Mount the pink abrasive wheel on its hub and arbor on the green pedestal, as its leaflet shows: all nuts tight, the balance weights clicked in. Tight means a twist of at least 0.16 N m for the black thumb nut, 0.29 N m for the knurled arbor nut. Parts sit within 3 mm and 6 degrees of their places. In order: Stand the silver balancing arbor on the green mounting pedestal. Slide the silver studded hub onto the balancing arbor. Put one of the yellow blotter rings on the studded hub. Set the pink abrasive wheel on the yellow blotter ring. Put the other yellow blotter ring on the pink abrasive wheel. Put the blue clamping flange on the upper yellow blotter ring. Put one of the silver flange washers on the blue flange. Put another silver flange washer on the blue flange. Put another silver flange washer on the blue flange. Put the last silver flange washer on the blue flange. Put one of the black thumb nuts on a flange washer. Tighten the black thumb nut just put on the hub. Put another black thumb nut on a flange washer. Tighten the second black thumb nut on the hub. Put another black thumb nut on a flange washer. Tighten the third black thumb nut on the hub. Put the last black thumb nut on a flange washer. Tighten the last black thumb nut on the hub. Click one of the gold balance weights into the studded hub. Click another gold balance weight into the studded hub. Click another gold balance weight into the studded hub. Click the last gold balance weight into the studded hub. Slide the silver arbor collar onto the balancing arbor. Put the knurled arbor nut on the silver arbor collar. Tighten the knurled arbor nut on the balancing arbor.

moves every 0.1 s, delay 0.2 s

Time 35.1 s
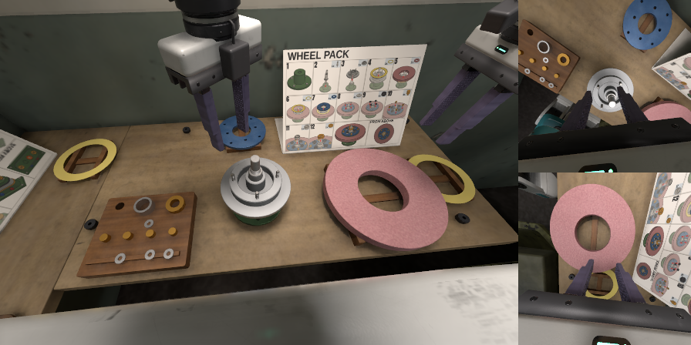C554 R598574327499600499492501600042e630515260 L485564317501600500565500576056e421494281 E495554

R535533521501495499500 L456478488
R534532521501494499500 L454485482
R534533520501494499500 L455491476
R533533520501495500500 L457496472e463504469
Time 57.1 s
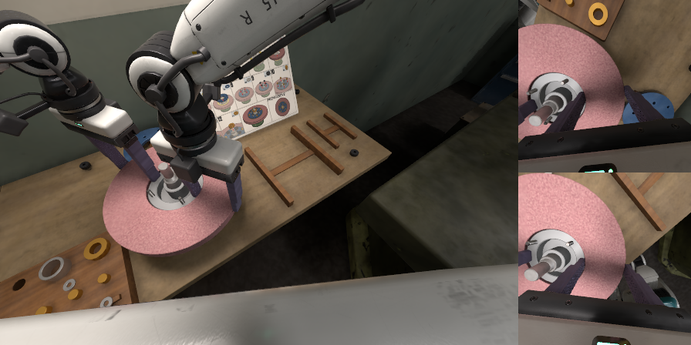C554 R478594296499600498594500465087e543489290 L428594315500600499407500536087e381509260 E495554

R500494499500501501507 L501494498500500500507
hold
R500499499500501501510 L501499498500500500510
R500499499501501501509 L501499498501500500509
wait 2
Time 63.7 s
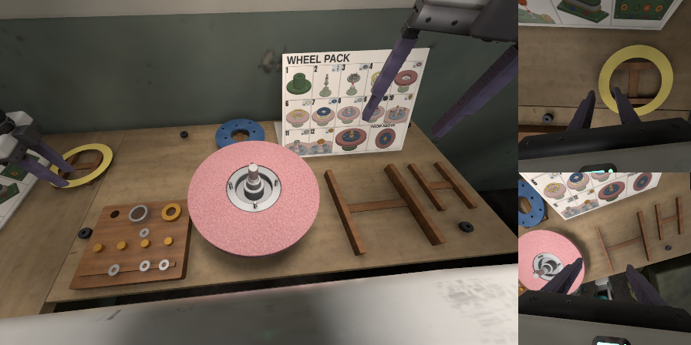C554 R562552310499600500593501464096e620497264 L363612323500600500473500596042e371528251 E495554

R514496503
hold
hold
R500500501
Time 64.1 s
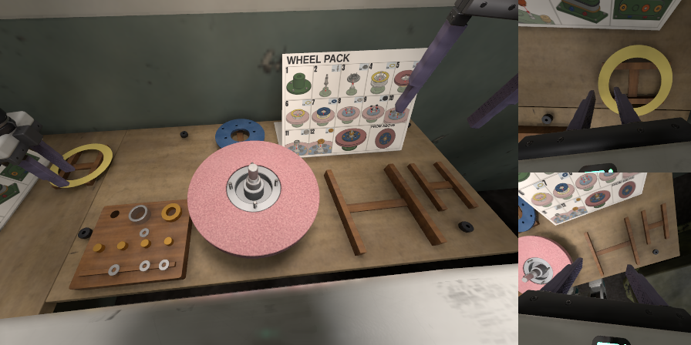C554 R573550312499600500593501464096e625502260 L363612323500600500473500596042e371528251 E495554

L500502500
L499508500
L499515499500500499500
L499517499
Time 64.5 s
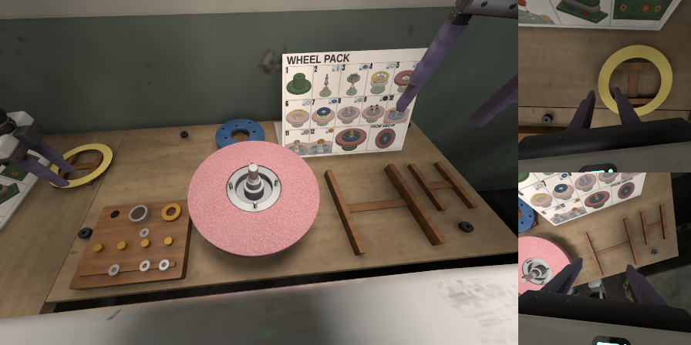C554 R573550312500600500593500464096e624502261 L363612323500600500473500596042e371528251 E495554

L500515500
L500508500
hold
hold
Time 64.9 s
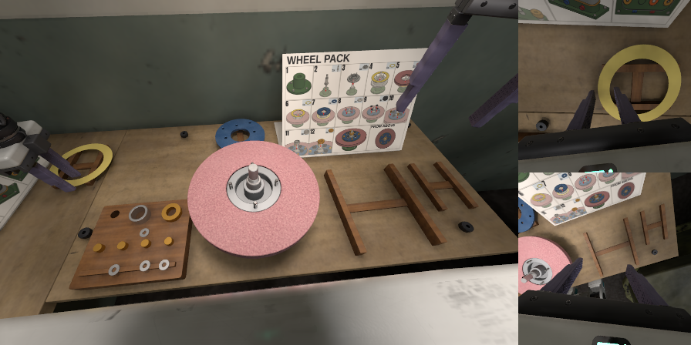C554 R573550312500600500593500464096e624502261 L363619323500600500473500596042e371530252 E495554

L500500500500500500460
L500500500500500500460
L500500500500500500460
L500500500500500500462
hold
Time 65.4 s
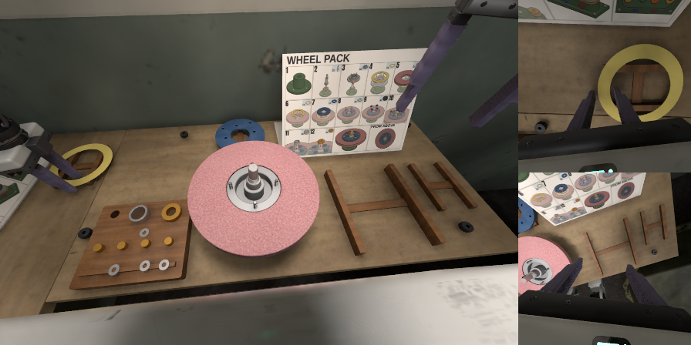C554 R573550312500600500593500464096e624502261 L363620323500600500473500596038e371530252 E495554

hold
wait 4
L505488499500502500500
L512476497500504500500
L526471493500508500500
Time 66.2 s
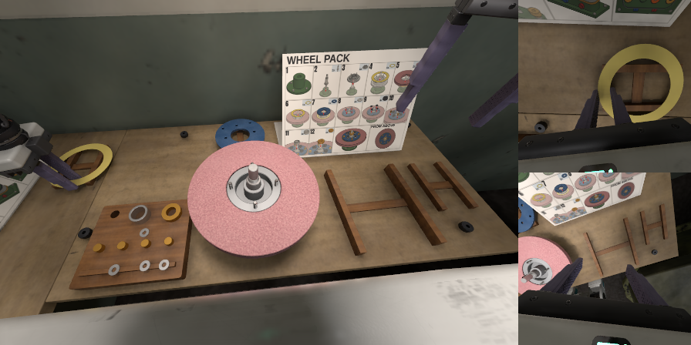C554 R573550312500600500593500464096e624502261 L363619323500600500473500596024e371530252 E495554

L538471490500511500500
L544473489500513500500e498488491
L546475488499514500500
L547477488499515499500
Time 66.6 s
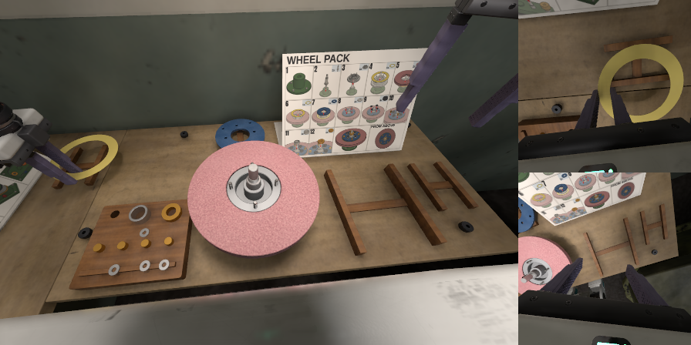C554 R573550312500600500593500464096e624502261 L376606320500600501487499599024e369527246 E495554

L547477488499515499500
L547477488499515499500
L548477489499515499500
L548477488499515500500e507485510
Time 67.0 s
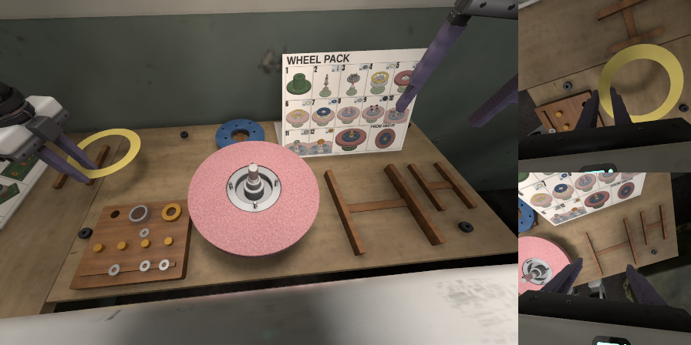C554 R573550312500600500593500464096e624502261 L397596315500600501509499600024e369523245 E495554

L547477488499515500500e510483514
L547477489499514499500e511484515
L547478489499514499500e513483516
L547478488500515499500e515483517
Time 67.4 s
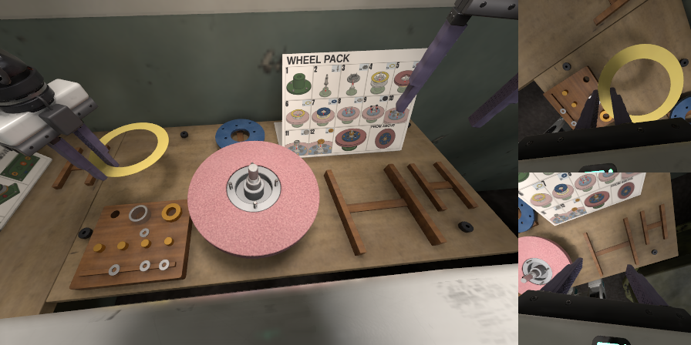C554 R573550312500600500593500464096e624502261 L418585310499600500532500595025e372517249 E495554

L548478488500515499500e518482519
L548480489500515499500e521482521
L549482488499515500500e524481522
L550485488499515499500e529481523
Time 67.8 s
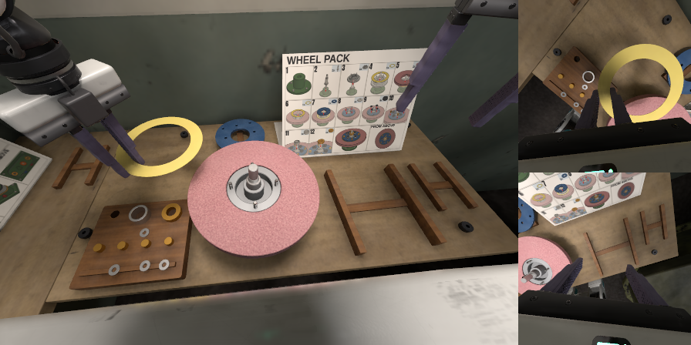C554 R573550312500600500593500464096e624502261 L440575305500600500553500585025e379508257 E495554

L551488488500515499500
L551493488500515499500
L550500488500514499500
L546508489500513499500e534494522
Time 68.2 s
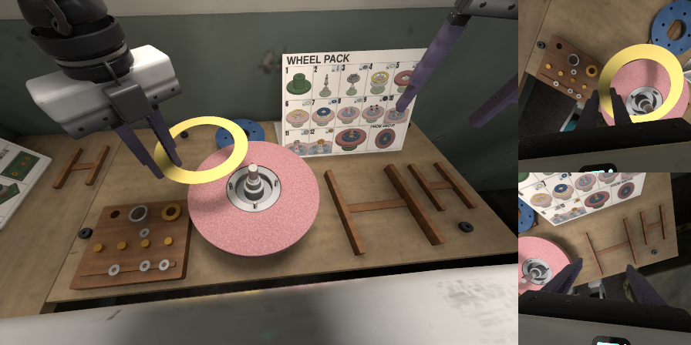C554 R573550312500600500593500464096e624502261 L462569299499600500571500570025e392500268 E495554

L539516491500511499500e531498519
L523526495500506499500e518506515
L507534499e506513511
L500534500e500514508
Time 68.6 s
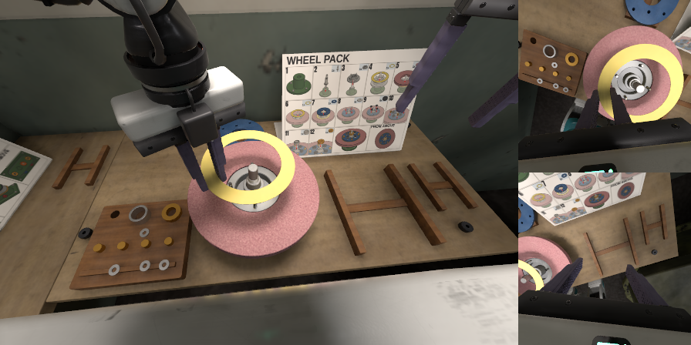C554 R573550312500600500593500464096e624502261 L481574295499600500583501556024e407497278 E495554

L499527500500500499500e500511506
L500514500
hold
hold
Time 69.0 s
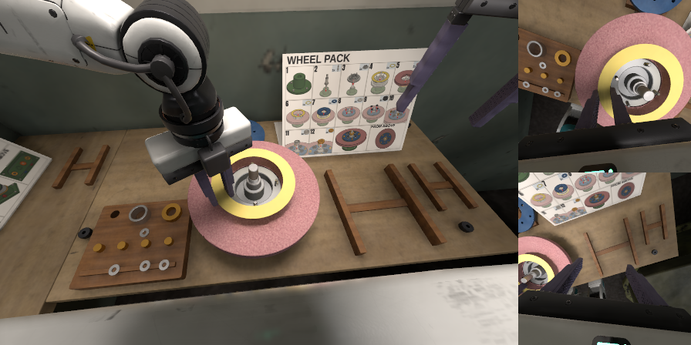C554 R573550312500600500593500464096e624502261 L482587294500600500583500556024e410502282 E495554

L499500500
hold
L500503502
L500507503499500501500
L500509502
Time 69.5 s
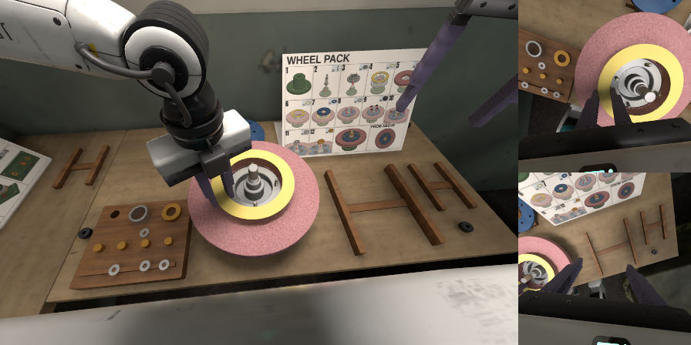C554 R573550312500600500593500464096e624502261 L482587295501600500583500556024e409503282 E495554

L500510501
L500510500
L500509500
L500505500
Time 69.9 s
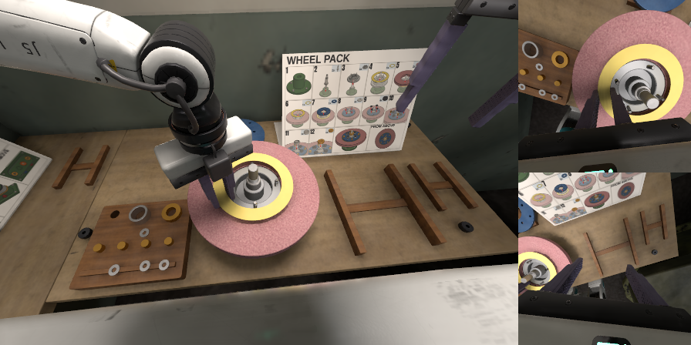C554 R573550312500600500593500464096e624502261 L482592295500600499583501556024e410505284 E495554

hold
hold
L500501500500500500511
hold
hold
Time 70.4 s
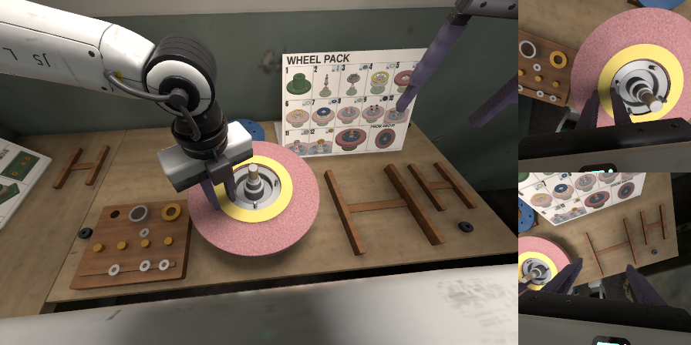C554 R573550312500600500593500464096e624502261 L482593295500600499583501556024e411506284 E495554

hold
L500500500
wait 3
L500488500
L499477503500500500536
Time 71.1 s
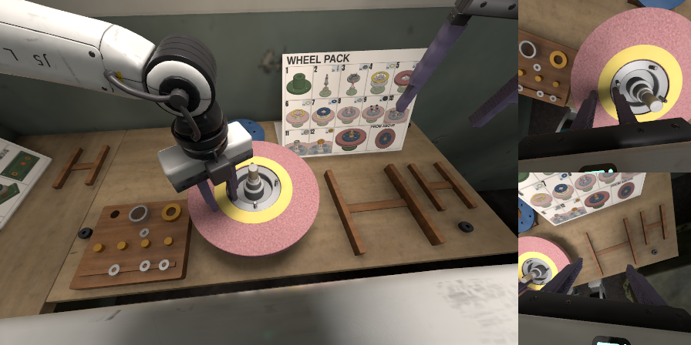C554 R573550312500600500593500464096e624502261 L482594295499600499583501556035e411506284 E495554

L494475517500496500500
L488480532500491500500
L484488541500488500500e495500497
R500500500 L482495545500487500500e498502500
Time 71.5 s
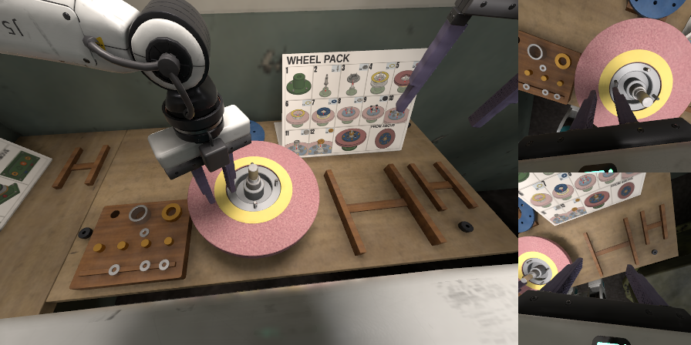C554 R573550312500600500593500464096e624502261 L480586299500600499582501558035e409503283 E495554

L483498547500487500500e501505503
L483501548501487500500
L486504548501486500500
L490508548501486500500
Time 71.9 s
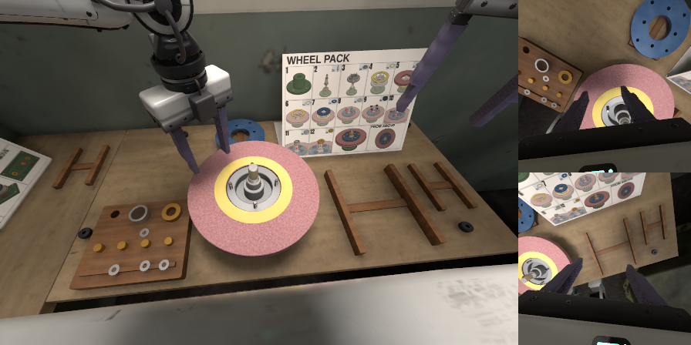C554 R573550312500600500593500464096e624502261 L473582318500600498569501572071e408505283 E495554

L497515547501485501500
L505521545501484501500
L515527538502485500500
L523532531502487500500
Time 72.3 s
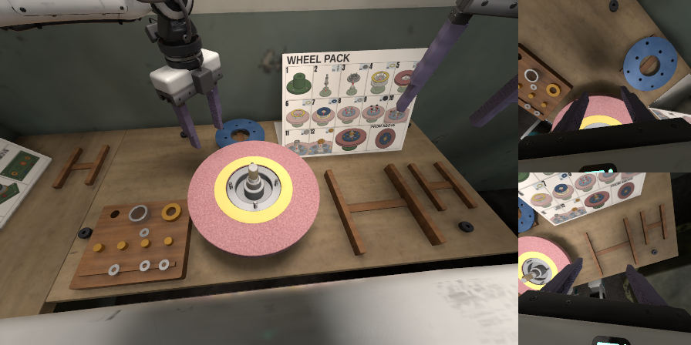C554 R573550312500600500593500464096e625502261 L468586339501600498551501586071e415511288 E495554

L524534525502488501500
L523534520502490500500
L517529514501493500500
L510523508501496500500
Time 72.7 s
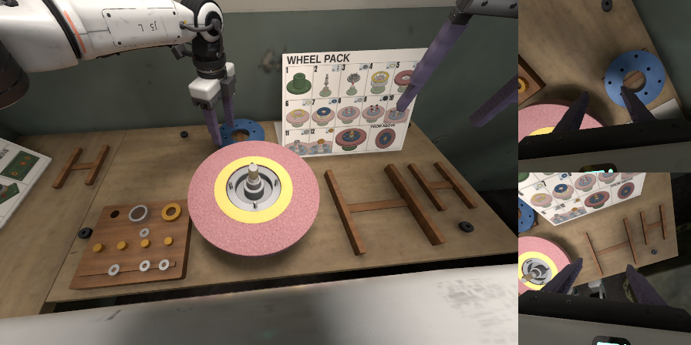C554 R573550312500600500593500464096e624502260 L476599354500600499532501595071e431521295 E495554

L505513503
L502505501
hold
hold
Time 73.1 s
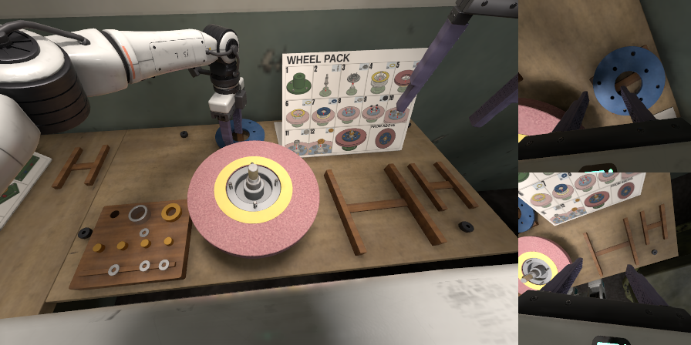C554 R573550312500600500593500464096e624502260 L481609358500600499525501597071e439529297 E495554

L499507500
L497515500501499501500
L498518500
L499515500
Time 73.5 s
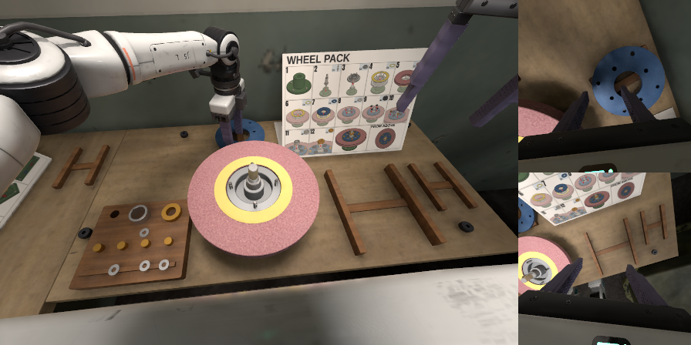C554 R573550312500600500593500464096e624502261 L481610358500600500525500597071e439529297 E495554

L500508500
hold
L500500500
L500501500500500500460
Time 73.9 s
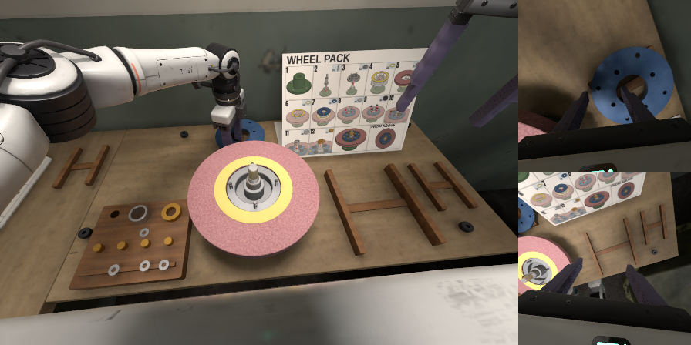C554 R573550312500600500593500464096e624502260 L480616358500600500524500597071e439532297 E495554

L500501500500500500460
L500500500500500500460
hold
hold
L500500501500500500460
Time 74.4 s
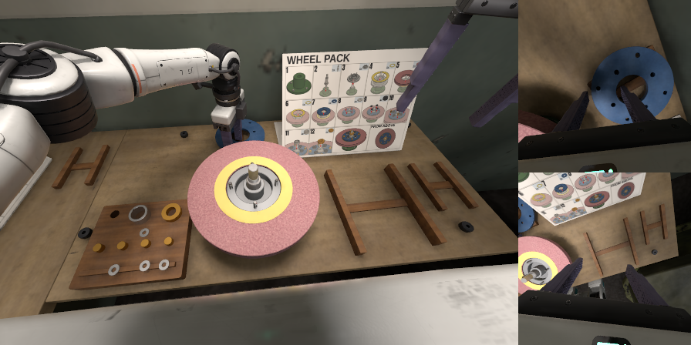C554 R573550312500600500593500464096e624502260 L480616358500600501524500597071e439532297 E495554

L500500500500500500490
L500500500500500500490
L500500500500500500490
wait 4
L499489499e499490500
L498477498
L496464496501501499500
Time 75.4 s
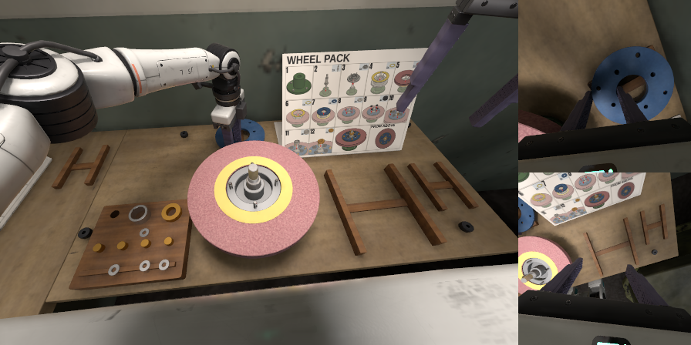C554 R573550312500600500593500464096e624502261 L480616358500600500524500597055e439532297 E495554

L493455490501502499500
L490450488501503500500
L489450486501503500500
L489450485501503500500
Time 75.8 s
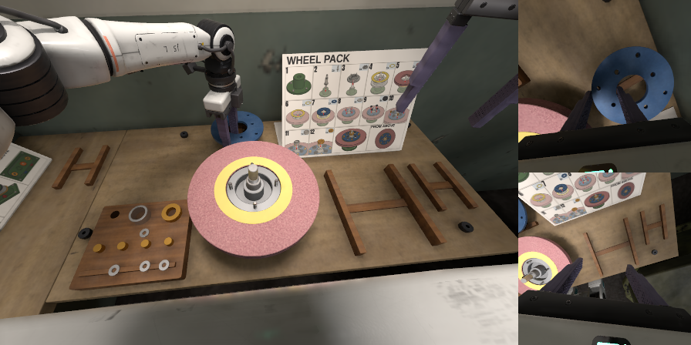C554 R573550312500600500593500464096e625502260 L478603355500600500526500597055e434523296 E495554

L488450485501503500500
L489451484500503500500e484472485
L490452482500503500500e485473484
L493454476501503500500e483475483
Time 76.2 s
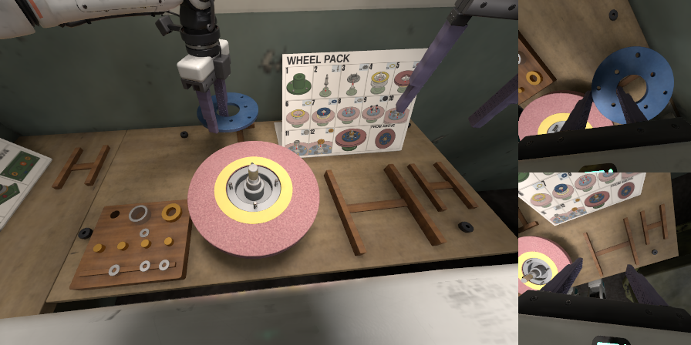C554 R573550312500600500593500464096e625502260 L473582348499600500531500595055e425510291 E495554

L498458470501504499500e483476482
L505469463501504499500e484480483
L512481457500504500500e486483484
L517494454500504500500e490487487
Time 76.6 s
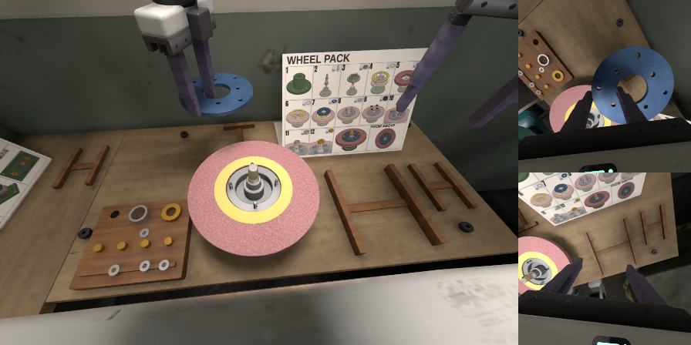C554 R573550312500600500593500464096e625502260 L470562338500600500536500593055e418499284 E495554

L521504454500504500500e494491491
L523510456500503500500e498494495
L524512458500503499500e502494497
L523514460500503499500e505495498
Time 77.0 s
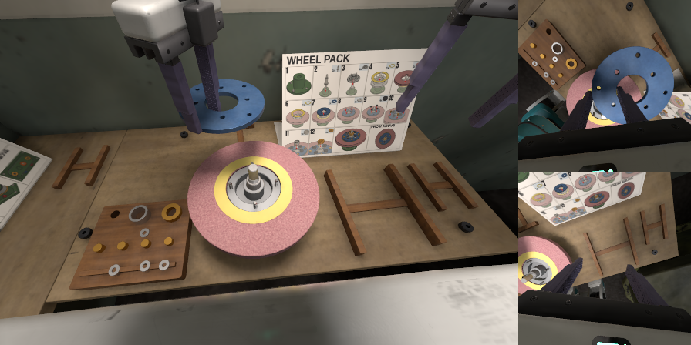C554 R573550312500600500593500464096e625502260 L477559318499600500541500591055e414493278 E495554

L522516462501503499500e507496499
L519519467501503499500e508498502
L515523474e509501504
L508529486500501499500e506506507
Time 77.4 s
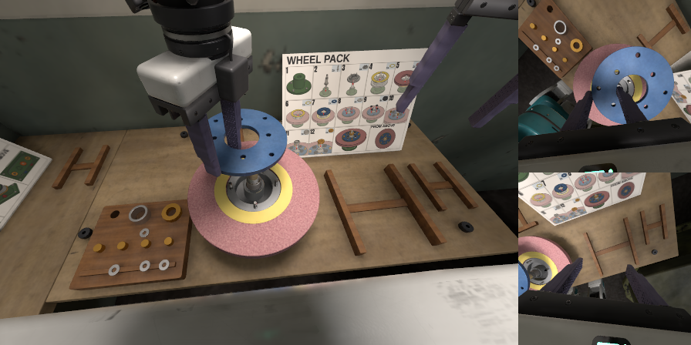C554 R574550312500600500593500464096e624502260 L487566300499600501545500589055e416491278 E495554

L502533496e503510509
L500528500e502510508
L500520500e502507505
L500509500e500503501
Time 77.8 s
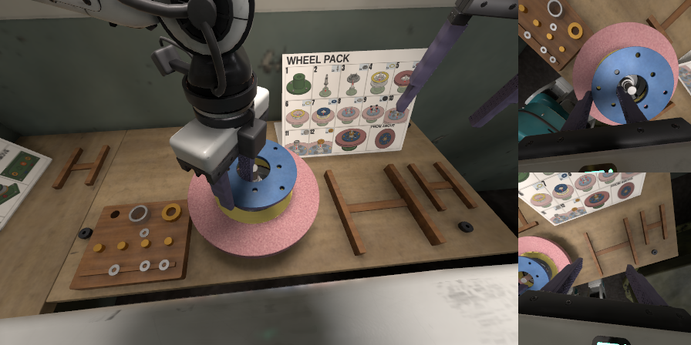C554 R573550312500600500593500464096e624502260 L491579292499600500547500588055e420494281 E495554

Le499500499
L500498501
hold
L500499500
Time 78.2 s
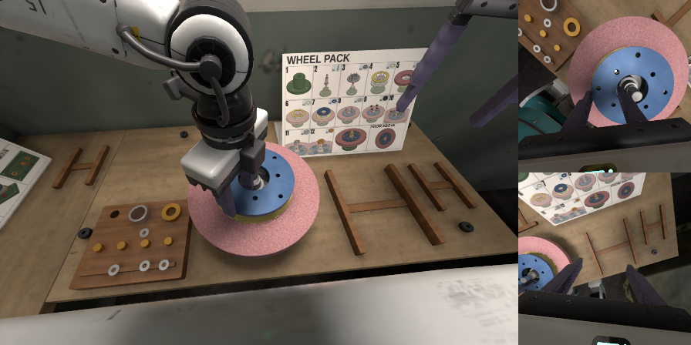C554 R573550312500600500593500464096e624502260 L491585292499600500547500588055e420496283 E495554

L500501500502499499500
L500504500
L500506500502500499500
L501507500
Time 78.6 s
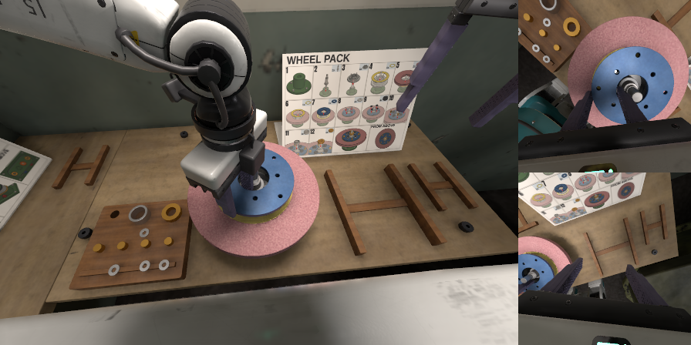C554 R573550312500600500593500464096e624502260 L491586292500600501546499589055e420496283 E495554

L501503500501500499500
hold
L500498500
hold
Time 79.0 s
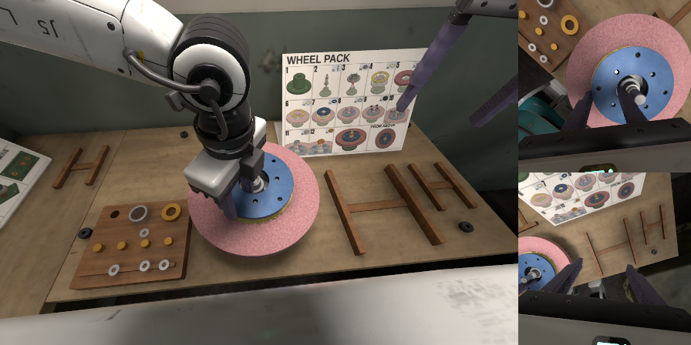C554 R573550312500600500593500464096e624502260 L491589292500600501546499589055e420497283 E495554

L500499500
L500503501
L500506501
L500504501
hold
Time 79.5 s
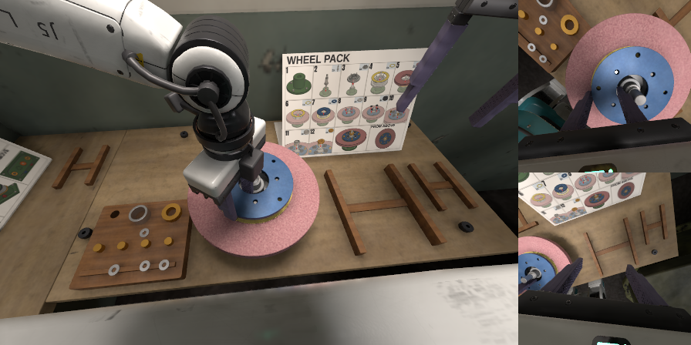C554 R573550312500600500593500464096e624502260 L491590292500600501547499589055e420497284 E495554

hold
L500500501500500500510
L500500501500500500505
hold
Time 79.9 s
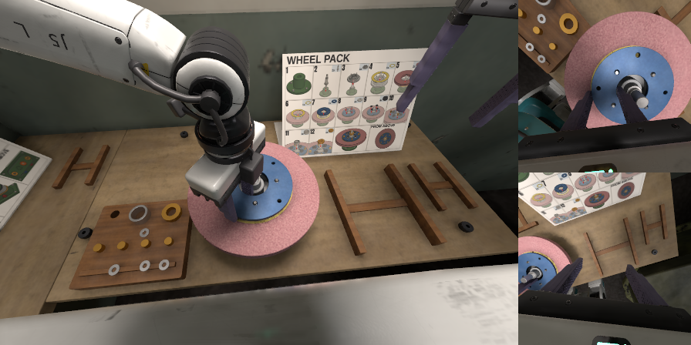C554 R573550312500600500593500464096e624502261 L491591292500600501546499589055e421498284 E495554

hold
hold
hold
hold
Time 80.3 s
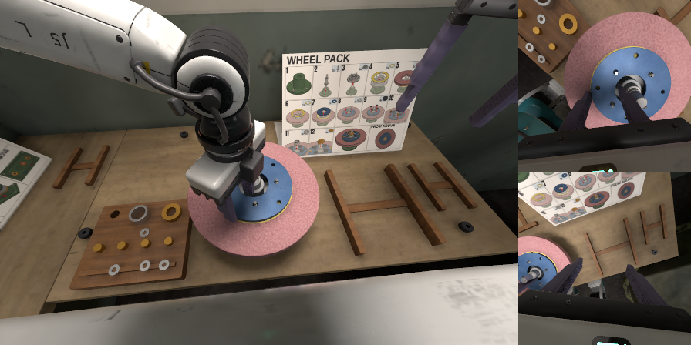C554 R573550312500600500593500464096e624502260 L491591293500600501546499589060e421498284 E495554

hold
L499489500
L495479499500501500474
L480481497500502500500
L463489496500503500500e463496481
L454497495499504500500
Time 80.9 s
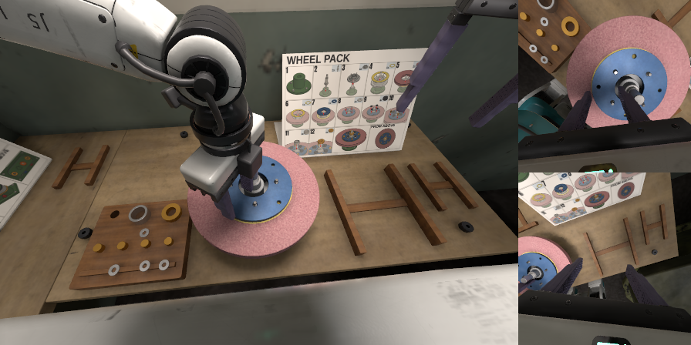C554 R573550312500600500593500464096e624502260 L490586293500600501547499588060e419497283 E495554

L453503494499504501500
L454509494500504501500
L454513495500504501500
L455516494499504501500e463517473
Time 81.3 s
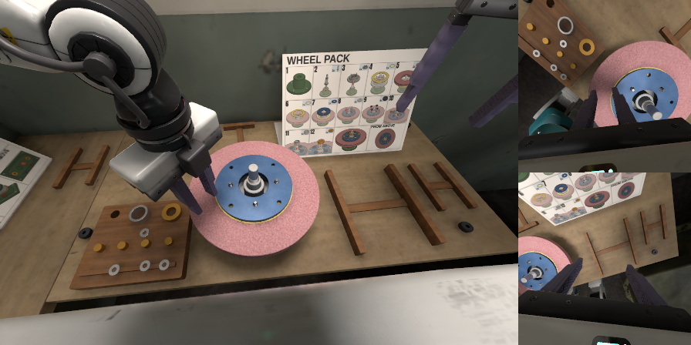C554 R573550312500600500593500464096e625502261 L472584290501600501552499585034e400498274 E495554

L456519495499505501500e467518472
L458522496500505501500
L460524495500504501500
L463525495500503501500
